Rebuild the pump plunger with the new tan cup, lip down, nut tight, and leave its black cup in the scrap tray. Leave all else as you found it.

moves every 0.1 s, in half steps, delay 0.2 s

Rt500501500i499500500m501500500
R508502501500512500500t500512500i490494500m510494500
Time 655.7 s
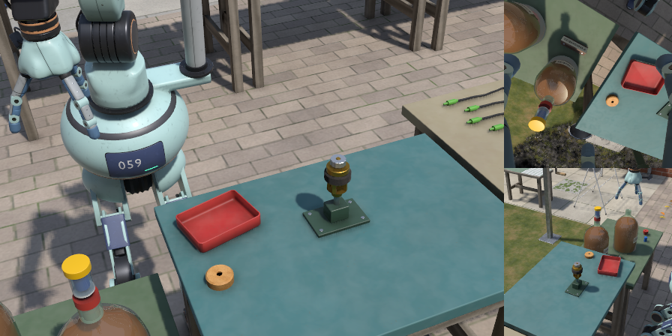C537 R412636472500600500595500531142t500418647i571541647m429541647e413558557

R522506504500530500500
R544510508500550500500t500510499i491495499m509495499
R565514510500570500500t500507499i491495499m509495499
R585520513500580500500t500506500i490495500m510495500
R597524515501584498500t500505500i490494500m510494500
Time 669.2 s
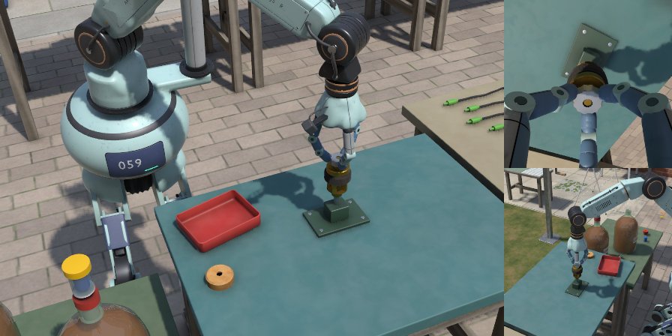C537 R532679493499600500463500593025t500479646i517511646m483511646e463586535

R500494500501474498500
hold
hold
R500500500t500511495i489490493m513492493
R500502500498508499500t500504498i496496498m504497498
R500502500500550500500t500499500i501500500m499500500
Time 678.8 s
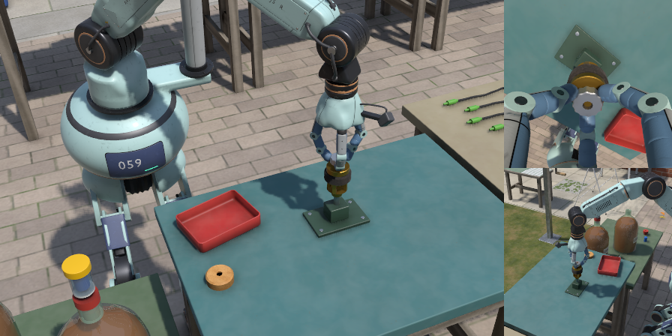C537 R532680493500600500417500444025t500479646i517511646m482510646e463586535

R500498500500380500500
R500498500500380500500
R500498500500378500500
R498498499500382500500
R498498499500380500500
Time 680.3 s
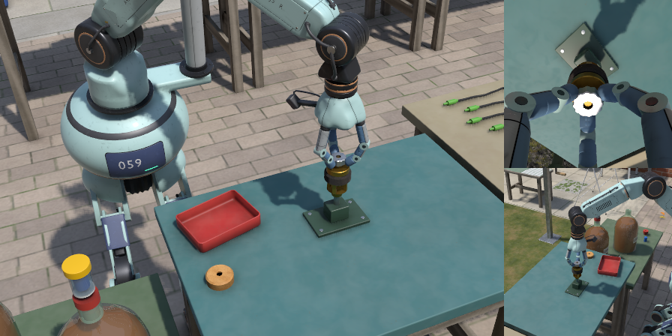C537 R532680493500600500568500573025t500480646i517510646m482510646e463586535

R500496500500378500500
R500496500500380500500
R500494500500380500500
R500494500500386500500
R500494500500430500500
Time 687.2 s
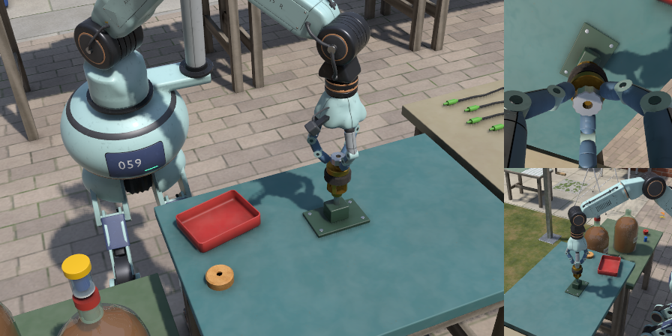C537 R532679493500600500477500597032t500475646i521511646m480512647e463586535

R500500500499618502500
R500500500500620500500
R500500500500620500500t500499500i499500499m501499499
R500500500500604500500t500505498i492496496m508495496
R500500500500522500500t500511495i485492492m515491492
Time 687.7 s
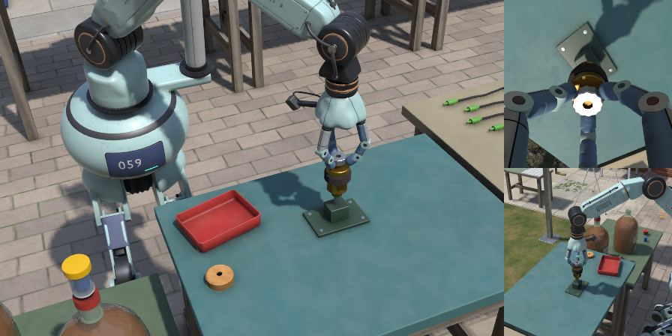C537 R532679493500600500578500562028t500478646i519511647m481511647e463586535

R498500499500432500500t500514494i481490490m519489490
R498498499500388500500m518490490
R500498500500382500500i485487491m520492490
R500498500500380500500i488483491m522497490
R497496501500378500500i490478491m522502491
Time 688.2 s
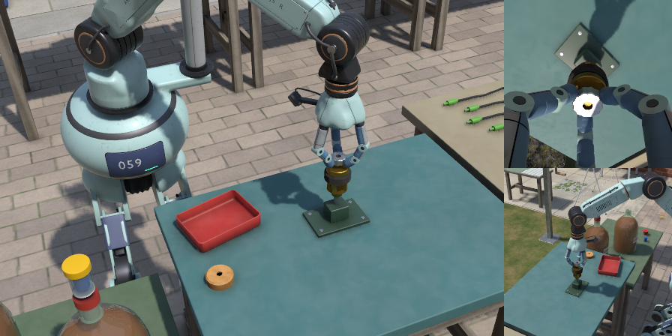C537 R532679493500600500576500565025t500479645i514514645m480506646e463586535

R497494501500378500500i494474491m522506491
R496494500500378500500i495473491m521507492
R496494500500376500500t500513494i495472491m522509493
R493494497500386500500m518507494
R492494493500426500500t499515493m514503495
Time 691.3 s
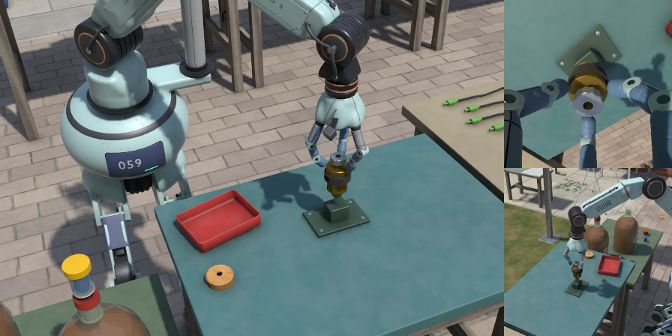C537 R532680493500600500440500580046t500469647i527516647m474516647e463586535

R500500500500620500500
R500500500500620500500t500502500i499499500m501499500
R500500500502620501500t500512500i490494500m510494500
R500500500502622501500t500503499i496497499m504497499
R500500500500620500500t500508497i489493496m511493496
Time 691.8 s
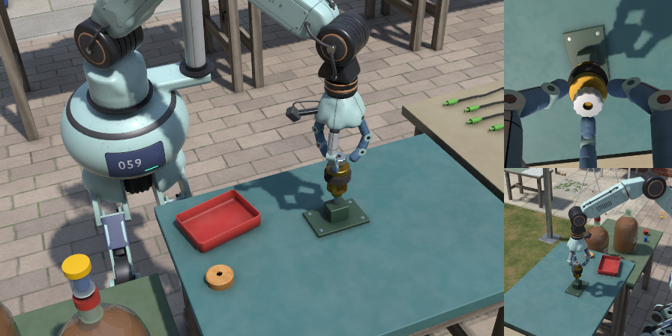C537 R532680493500600500546500589044t500470647i526515647m474515647e463586536

R500500500499620502500t500505500i496498500m504497500
R500500500500558500500t500503501i501501501m499501501
R500500500500464500500t500499500i498500500m502498499
R500500500500400500500t500505497i490495495m510494495
R500500500500382500500t500511494i484490491m517490491
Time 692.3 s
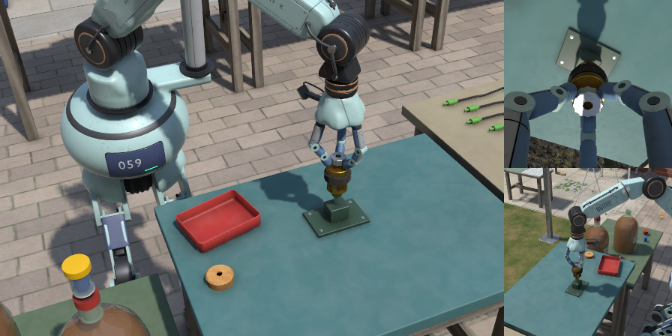C537 R532680493500600500595500531029t500478647i520511646m481511646e463586535

R500498500500380500500t500512494i484490491m518492491
R498496499500378500500i486488492m519496491
R500496500500376500500i490484492m520500491
R497496501500380500500i493479492m520503492
R496494500500380500500i496476493m519507494
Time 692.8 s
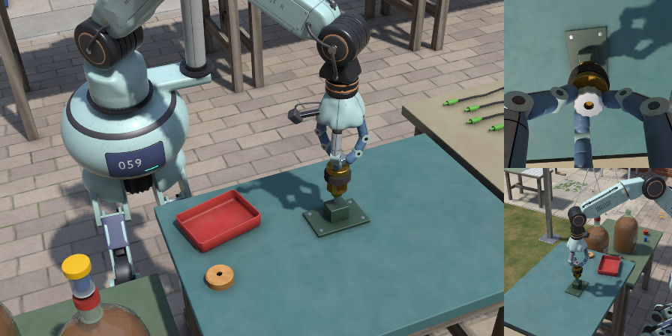C537 R532680492500600500516500599024t500480644i512518644m481502644e463586535

R494494500500380500500i493476492m516506495
R493496495500410500500
R494496493500458500500i486482489m512501495
hold
hold
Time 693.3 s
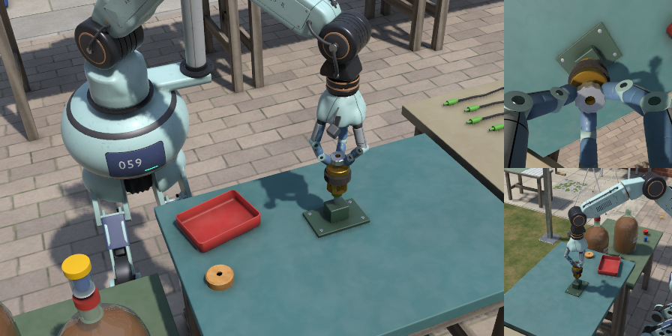C537 R533679494500600500429500570024t500480645i521512647m487508643e463586536

R498500499500500500500
Ri485481489
Rm510500496
hold
R500500500500500500500
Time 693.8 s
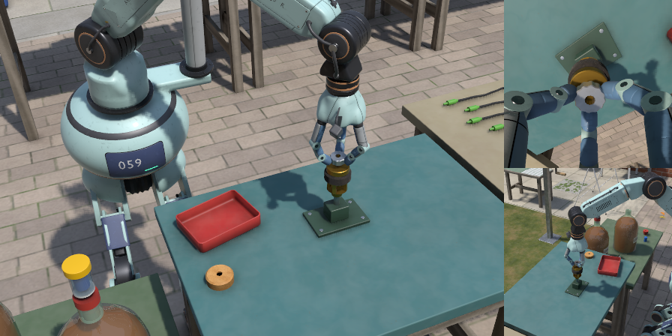C537 R533679494500600501427500568024t500479645i521511646m488509643e463586536

hold
Ri483483489m507499497
R499500497
R500500500500500500500
Rt501511495i483484489m506499498
hold
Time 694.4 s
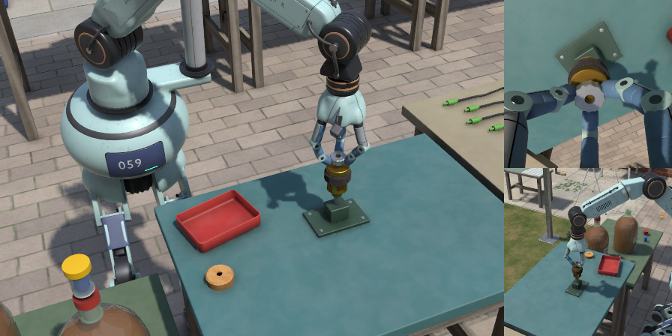C537 R533679494500600501427499568024t500479645i522510646m489509643e463586536

Rt501512495i482484489m505499498
hold
Rt500506498i491492495m502500499
Rt500500499i500499500m501500500
Rt500498500i502501500m498501500
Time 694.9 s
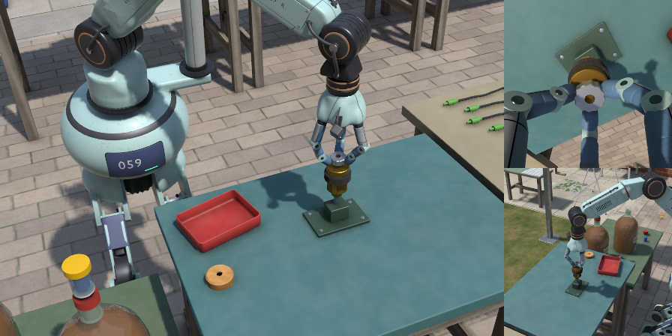C537 R533679494500600501426499568024t500479645i523511647m489509643e463586536

Rt500496500i503501500m496502500
Rt500493501i504503500m489506501
Rt500492501m489505502
Rt500496501i501502500m490504502
Ri500501500m494502502
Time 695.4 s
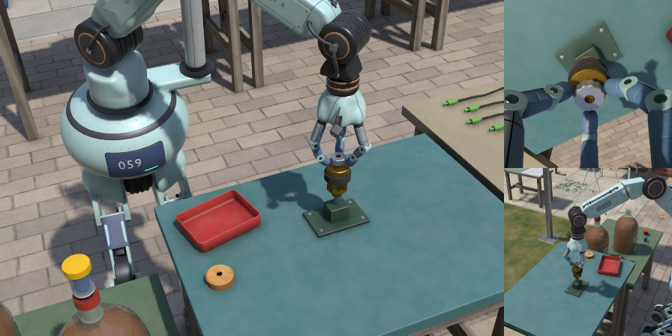C537 R533679494500600501427499568037t500472645i527513647m482513644e463586536

R499502497t500500501
R495504492498504499500m498500501
R495504490498530499500
R498500495499576502500m499500500
R499500497499608502500
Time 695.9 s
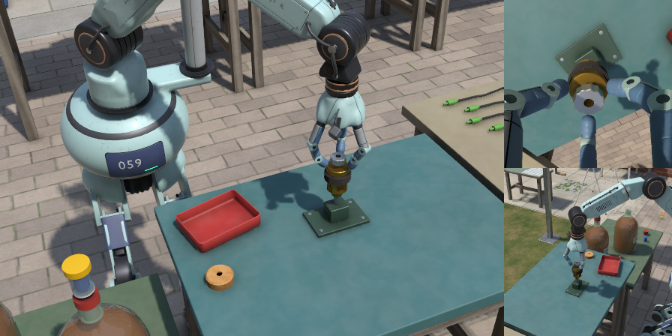C537 R532680493500600500429500571045t500470647i527515647m474515647e463586536

R500500500500618500500i500501500
R500500500500620500500
R500500500500622500500
R500500500500620500500t500511500i489494500m510494500
R500500500500620500500t500504499i494497498m505497499
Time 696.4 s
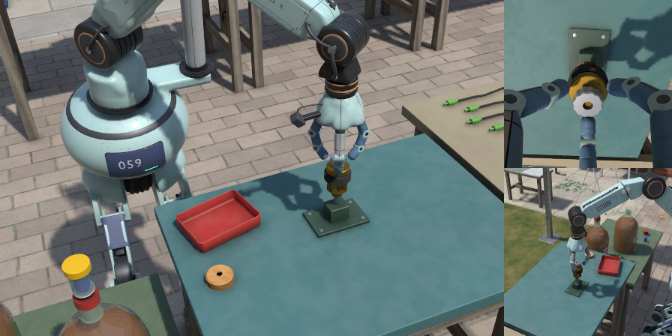C537 R532680493500600500522500598046t500470647i527516647m473515646e463586535

R500500500500620500500t500504500i496498500m503498500
R500500500500620500500t500505500i495497500m504498500
R500500500500566500500t500505500i497498500
R500500500500474500500t500504500i496498500m504498500
R500500500500404500500t500505497i493496496m506497497
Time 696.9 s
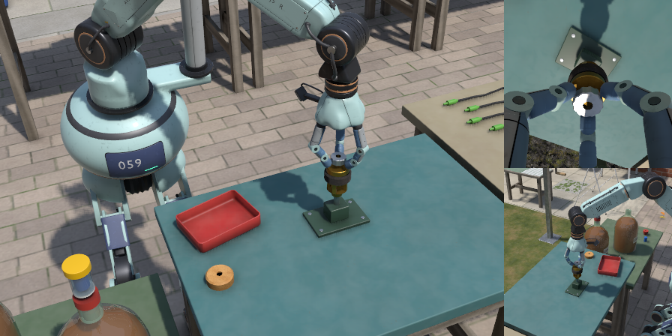C537 R532680493500600500596500527029t500478647i519511647m480511647e463586535

R500500500500382500500t500511495i486492493m512493493
R500500500500378500500t500515493i481489489m518489490
R500498500500378500500m517490490
R500498500500378500500
R500498500500380500500
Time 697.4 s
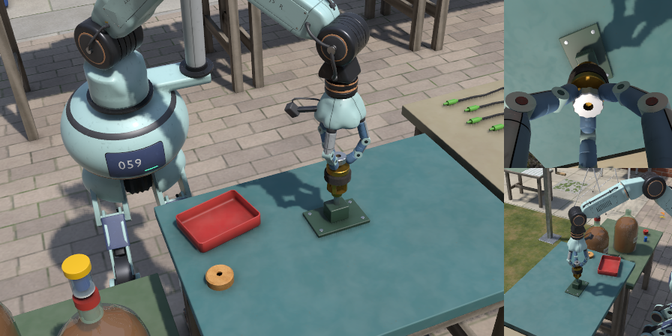C537 R532680493500600500540500592025t500480646i518510646m482510646e463586535

R500496500500380500500m516490491
R500496500500382500500
R500498500500408500500
R500498500500452500500
hold
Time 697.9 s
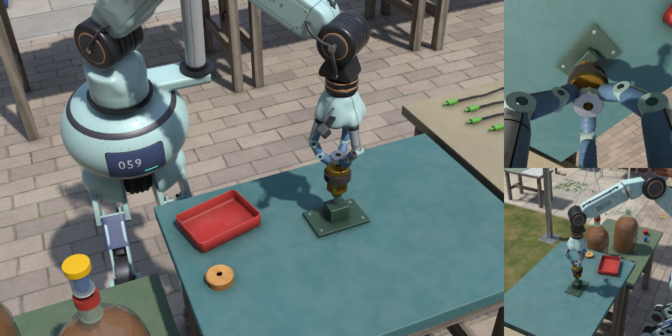C537 R532679493500600500437500577025t500480646i518510646m483510645e463586535

Rt500512494i485491492m513492493
R500500500t500510496i487493494m510494495
R500494500
R500480500
R499470504i488492494m511493495
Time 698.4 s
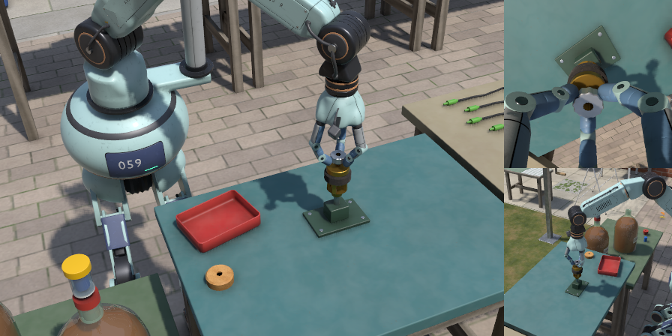C537 R532679493500600500428500569025t500480646i518510646m482510646e463586535

R498468512t500510495i487492493m512493494
R496480528t500512494i485491492m514492493
R493498547500502500500t500514494i483490491m516491492
R491522563500506500500t500514493i482489490m517490491
R489544575500508500500
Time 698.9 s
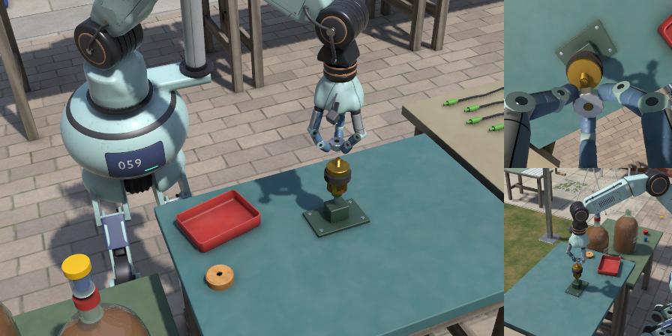C537 R531673497500600500428500570025t500480646i518510646m482510646e461583538

R490560577500508500500m516490491
R489570573500508500500
R490578565502510501500
R492582555502510501500
R494588545500510500500
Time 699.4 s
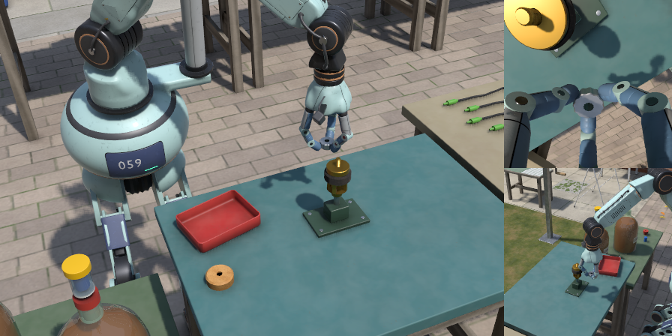C537 R529688516500600499433500575025t500480646i518510646m482511646e460579544

R495592536500508500500
R495582524500508500500
R498568512501506498500
R499548504501504498500
R500530500
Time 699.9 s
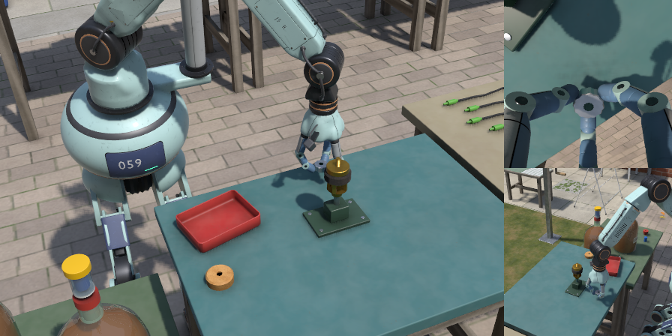C537 R527710526499600500440500580025t500480646i518510646m482511646e469585544

R500516500
R501504498
hold
hold
Rt500510496i486492493m512492494
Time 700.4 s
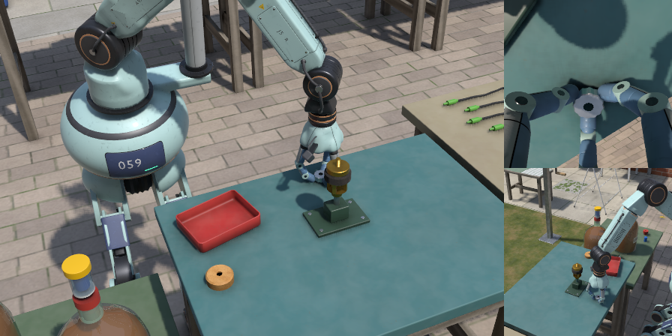C537 R527716526500600500441500581025t500480646i518510646m482510646e472589543

Rt500503499i495497498m504497498
Rt500499500i501500500m499501500
Rt500497500i503501500m498502500
Rt500495500i504502500m496502500
Rt500492500i507504500m494504500
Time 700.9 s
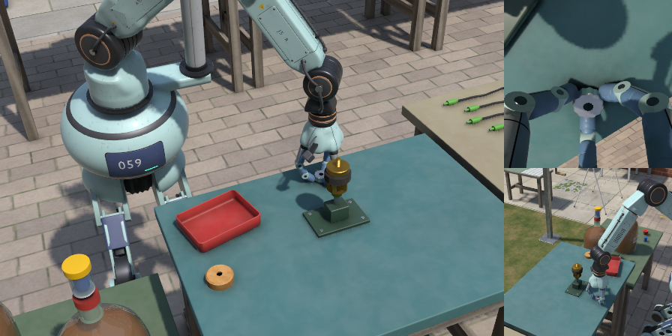C537 R527716526500600500441500581028t500479646i519511646m480511646e472589543

Rt500492500i508504500m495503500
Rt500493501i507504501
R500498500i505503501m499500501
R500486500t500499500i501500500m501499500
R500466500t500504499i495497499m505497499
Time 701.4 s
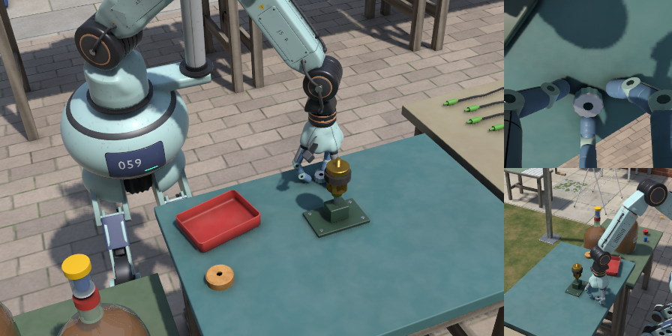C537 R527716526500600500441500581045t500469646i527515646m475515646e472589543

R501438496t500502499i497498499m502499499
R501414492t500496500i503502500m495503500
R503400480t500491501i508505501m490506501
R506398468m491505501
R507398453i505503500
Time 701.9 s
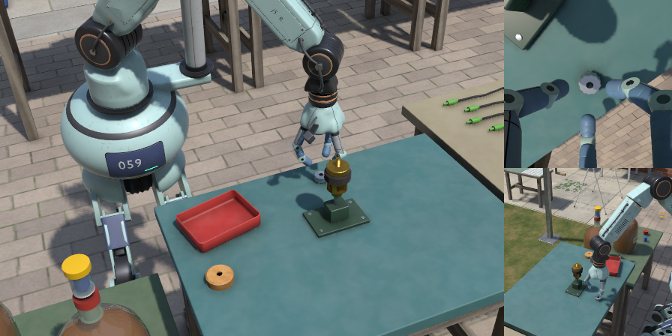C537 R527701525500600500441500581046t500468646i527516646m474515646e466583545

R508404439
R511422425
R513438415
R513466415
R510498423
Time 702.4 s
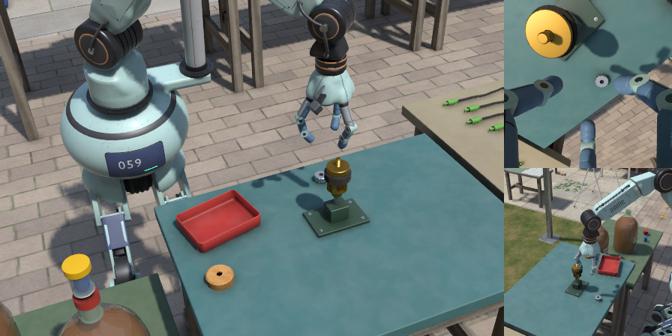C537 R530676509500600500441500581060t500462647i533519646m467519647e458577544

R508528441
R505548464
R504550484
R501540496
R500522500
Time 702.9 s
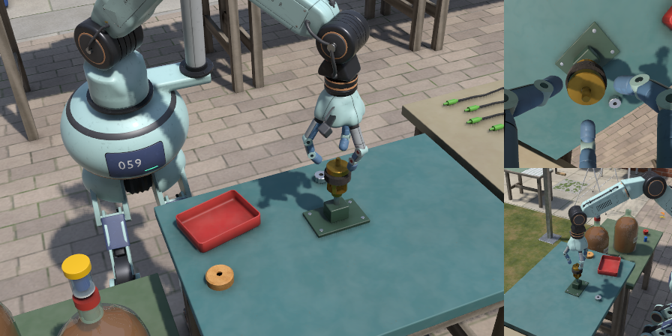C537 R532680493500600501441499581060t500462647i533519646m467519647e463585536

hold
hold
hold
Rt500512500i490494500m510494500
hold
Rt500506500i491495500m505497500
